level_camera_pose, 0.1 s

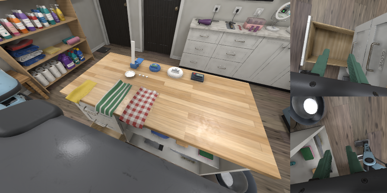R 482 565 -106, 1 100 0, -37 0 -93, 31. L -466 495 232, -27 94 23, 40 -11 91, 39. Base. Head 22 50. Camera 1363, 0 77 64, 100 0 0
R621641223501600500463500407031 L384624308473594523540489591039 B500500500 E500500

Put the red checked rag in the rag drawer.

R620641223501600500463500407031 L384626309477594527545486588039
